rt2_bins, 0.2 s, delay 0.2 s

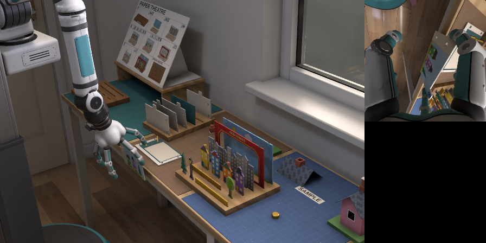R 188 -397 48, 37 -5 -93, 66 -69 30, 150, tips 0 -83 147, 80 -26 146, 49 67 147, -50 68 146, -79 -25 147. Base. Camera -622 -1700 929, 57 69 -45, 75 -65 -5

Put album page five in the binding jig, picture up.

0 143 126 125 127 118 128 37 128 128 128 128 129 128 128 128 128 128 128 128 128 128 128 128 128 128
